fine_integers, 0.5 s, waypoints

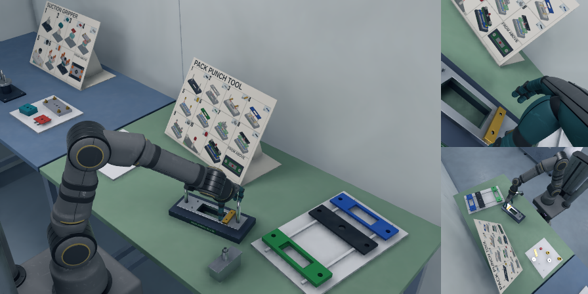R 474 -129 71, 5 7 -100, 98 16 7, 75, tips 12 -4 104, 20 83 105, 6 83 105. Base. Camera -328 -859 1013, 60 57 -56, 69 -73 -1
47391,-12939,7101,-20276,-23921,-1377,7471,1226,-435,10433,2031,8306,10525,552,8286,10499,0,0,0

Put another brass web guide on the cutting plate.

48743,170,17699,-17849,-29068,-4263,7554,1233,-457,10436,2048,8320,10528,548,8342,10495,3,1,1
